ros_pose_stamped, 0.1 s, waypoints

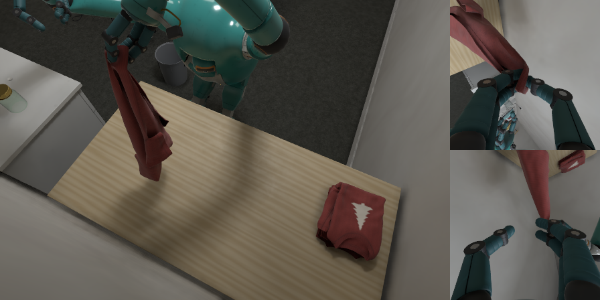R 545 -135 546, 49 79 -37, -81 57 16, 34, tips 0 -26 145, 12 25 147, -12 25 147. L 589 95 575, 64 -40 -65, 71 1 70, 0, tips 0 6 143, 12 -7 145, -12 -6 145. Base. Camera 847 457 950, -40 -19 -90, -44 90 1
right_pose: {position: {x: 0.5454, y: -0.1353, z: 0.5463}, orientation: {x: -0.340, y: 0.755, z: 0.314, w: 0.464}}
right_gripper: {position: 0.0339}
right_thumb: {thumb_x: 0.0000, thumb_y: -0.0259, thumb_z: 0.1453}
right_index: {index_x: 0.0115, index_y: 0.0251, index_z: 0.1466}
right_middle: {middle_x: -0.0115, middle_y: 0.0251, middle_z: 0.1467}
left_pose: {position: {x: 0.5890, y: 0.0945, z: 0.5745}, orientation: {x: 0.693, y: 0.589, z: 0.130, w: 0.395}}
left_gripper: {position: 0.0000}
left_thumb: {thumb_x: 0.0000, thumb_y: 0.0056, thumb_z: 0.1431}
left_index: {index_x: 0.0115, index_y: -0.0073, index_z: 0.1454}
left_middle: {middle_x: -0.0115, middle_y: -0.0064, middle_z: 0.1454}
base: {forward: 0.0000, left: 0.0000, turn_left: 0.000}

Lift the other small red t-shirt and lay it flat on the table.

right_pose: {position: {x: 0.5410, y: -0.1395, z: 0.5267}, orientation: {x: -0.428, y: 0.710, z: 0.292, w: 0.477}}
right_gripper: {position: 0.0340}
right_thumb: {thumb_x: 0.0000, thumb_y: -0.0260, thumb_z: 0.1453}
right_index: {index_x: 0.0115, index_y: 0.0252, index_z: 0.1466}
right_middle: {middle_x: -0.0115, middle_y: 0.0252, middle_z: 0.1467}
left_pose: {position: {x: 0.5882, y: 0.0966, z: 0.5757}, orientation: {x: 0.689, y: 0.593, z: 0.149, w: 0.389}}
left_thumb: {thumb_x: 0.0000, thumb_y: -0.0016, thumb_z: 0.1397}
left_index: {index_x: 0.0115, index_y: -0.0016, index_z: 0.1426}
left_middle: {middle_x: -0.0115, middle_y: 0.0000, middle_z: 0.1429}
base: {forward: 0.0000, left: -0.0001, turn_left: 0.000}
